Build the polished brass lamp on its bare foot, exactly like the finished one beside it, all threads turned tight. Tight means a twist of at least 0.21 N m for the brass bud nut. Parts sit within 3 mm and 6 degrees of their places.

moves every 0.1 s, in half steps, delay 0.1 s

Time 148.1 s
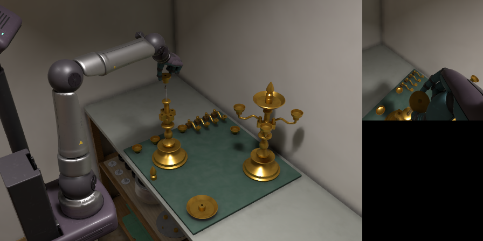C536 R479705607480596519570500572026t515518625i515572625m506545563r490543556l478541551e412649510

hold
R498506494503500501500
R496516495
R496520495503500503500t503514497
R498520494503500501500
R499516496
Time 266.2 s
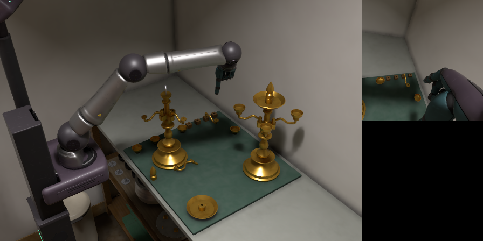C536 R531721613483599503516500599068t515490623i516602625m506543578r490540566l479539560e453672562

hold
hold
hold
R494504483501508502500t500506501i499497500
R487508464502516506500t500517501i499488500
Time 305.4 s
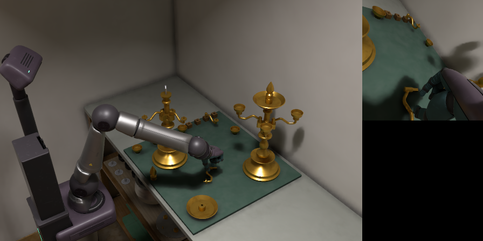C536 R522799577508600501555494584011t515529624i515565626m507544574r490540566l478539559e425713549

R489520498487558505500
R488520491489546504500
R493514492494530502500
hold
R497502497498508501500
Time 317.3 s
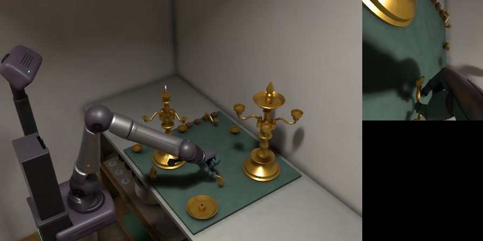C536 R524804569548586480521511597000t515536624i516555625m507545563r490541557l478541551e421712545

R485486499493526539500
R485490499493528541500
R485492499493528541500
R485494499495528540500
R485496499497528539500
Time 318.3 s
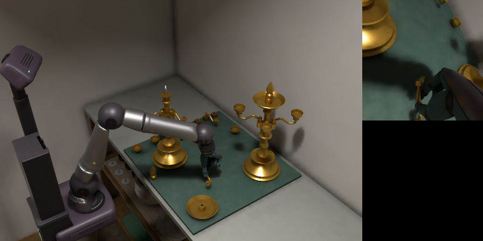C536 R517802568487594468543534583000t515536624i516555625m507545563r490542556l478541551e430715554

R486498496503532539500
R486500496503534539500
R484500497503534537500
R483502495505536537500
R483504495505536537500
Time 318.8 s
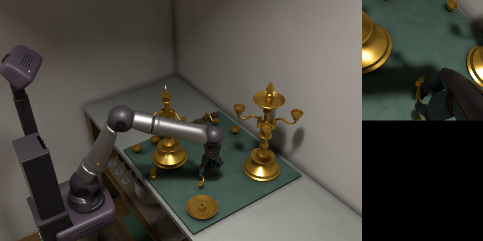C536 R513802568457587476551545573000t515536624i516555625m507545563r490542556l478541551e438720555

R483506493506536536500
R483508493506536536500
R485508493508536533500
R485508495506534530500
R485508495506532528500
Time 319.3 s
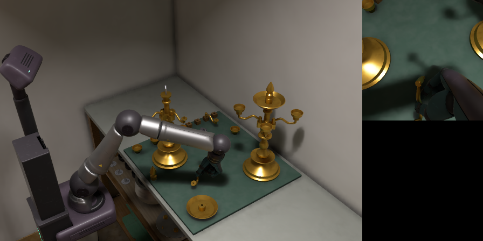C536 R509803568433574494555555562000t514536624i516555625m507545563r490542556l478541551e445724554

R485508495506528523500
R488506496505524520500
R490504497503520516500
R492504496504516511500
R492504496503512509500
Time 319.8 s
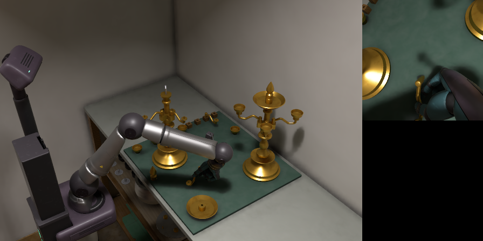C536 R506804568423564509557562554000t514536624i516555625m507545563r490542556l478541551e448726552

hold
Rt502509498i501493498r500501499
R498498501
hold
hold
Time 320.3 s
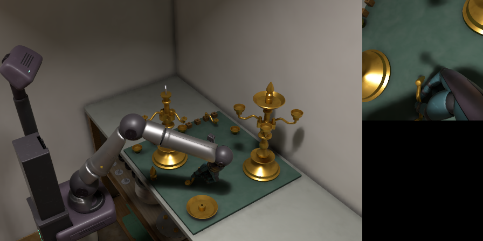C536 R506805568422561513557563553000t515537624i516556626m507545563r490543556l478541551e449727551

R498500501501498502500
R498504501502498506500
R499506498
R499506498504498505500t501507498
R499504498
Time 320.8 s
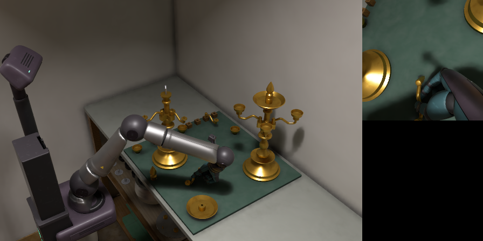C536 R506805568420559512556564553000t515537624i516557626m507545563r490543556l478541551e450728551

R498504501
hold
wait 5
R497500499
hold
hold
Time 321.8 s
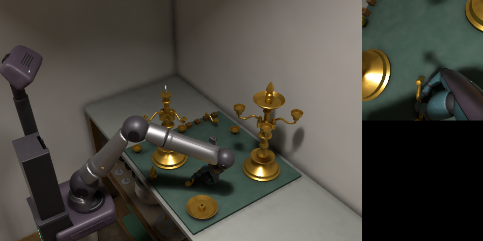C536 R506806568420558513555564555000t515537624i516556626m507545563r490543556l478541551e451729551

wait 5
R500500500
hold
hold
R497500499
hold
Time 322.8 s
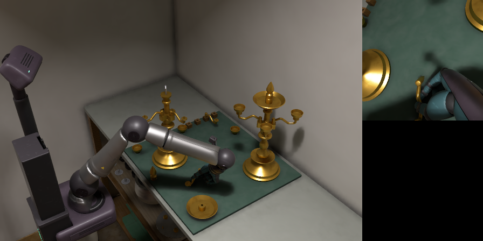C536 R506806568420558513555564555000t515536624i516556626m507545563r490543556l478541551e451729551

hold
Rt500506498i501494498
Rt500502499i500498499
Rt500499500i500501500
Rt500497500i500503500
Rt500495500i499505500
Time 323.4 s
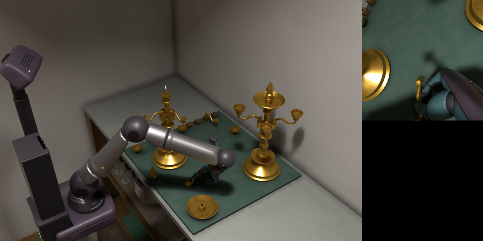C536 R506807568420558513555564555000t515535624i516557626m507545563r490543556l478541551e451729551

Rt500493500i499508500m500498503r500499504l500500503
R498498501t500496500i499505500m500499504r500499503l500499503
Rm500499508r500498506l501498506
Rr500499504
Rm500500503l500500503
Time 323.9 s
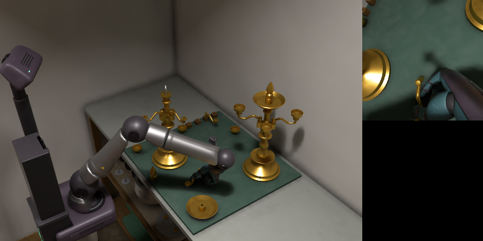C536 R506807568420558513555564555010t515529624i515564626m507543568r490541560l478540555e451729551

Rm500500502r500500502l500500502
Rm500500502r500500502l500500502
Rr500500502
Rm499500502r500500502
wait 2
R506496494t500499500i500501500
R514496486
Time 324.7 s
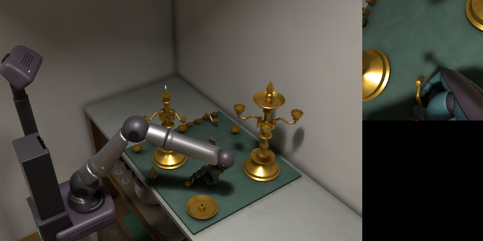C536 R506807568420558513555564555009t515529624i515564626m506543574r490541565l479539559e451729551

R522494479
R528494477
R540486475
R549478476500502500500
R548472479501508497500
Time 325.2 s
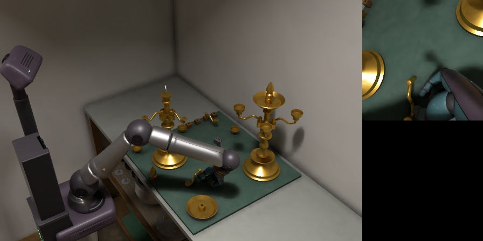C536 R512805564420558513555563555011t515528624i515565626m506543574r490541565l479539559e454732549

R539468484502516495500
R517466494505530490500
R494466502505542485500
R476466511506554481500
R464466513505562479500
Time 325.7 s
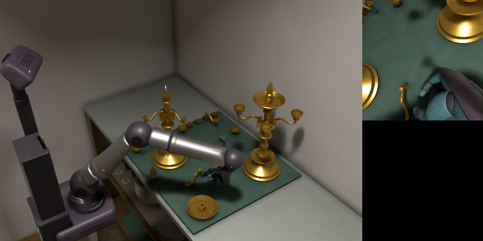C536 R517799563426562527566559546011t515528624i515565626m506543574r490541565l479539559e454732547

R461466516505566477500
R460466514502568476500
R461464516499568473500
R460466514494568472500
R460466512492568471500
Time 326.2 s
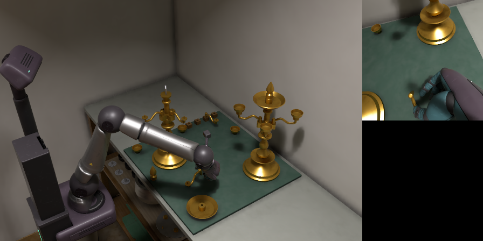C536 R511793567456571555588546512011t515528624i515565626m506543574r490541565l479539559e431716549

R461468510490566472500
R462472505485566471500
R461478499481564471500
R459490487476560468500
R458502477472554468500
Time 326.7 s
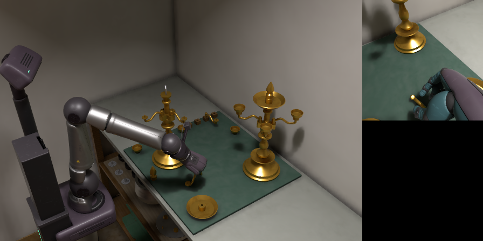C536 R505789568497581558590527467011t515528624i515565626m506543574r490541565l479539559e402707551

R463518473472546470500
R470532475474536473500
R484544485477526478500
R495550498485516486500
R505542507
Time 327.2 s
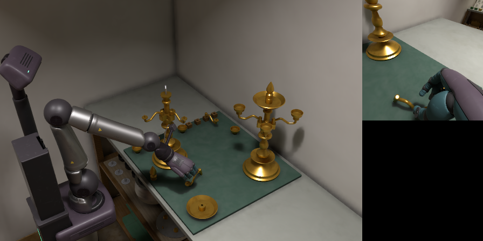C536 R500794563526588540580503440011t515528624i515565626m506543574r490541565l479539559e385707549

R505528507
hold
hold
hold
hold
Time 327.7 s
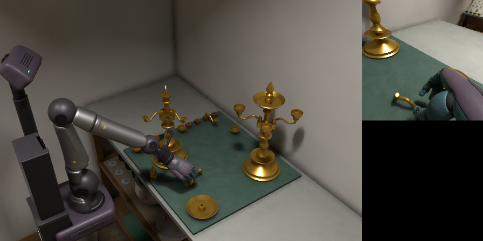C536 R501798564529588537579500438011t515528624i515565626m506543574r490541565l479539559e389707550

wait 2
R505512502
R510524509499498498500
R515534512
R514534514
R510530511500498500500
R508524510
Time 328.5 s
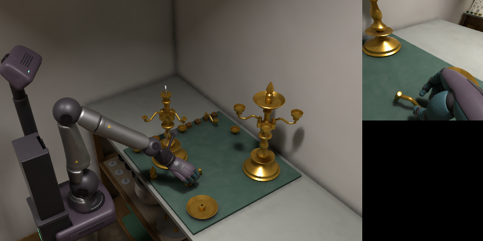C536 R503803565529588537579500439011t515528624i515565626m506543574r490541565l479539559e394707550

R505516507
hold
hold
hold
R499500498
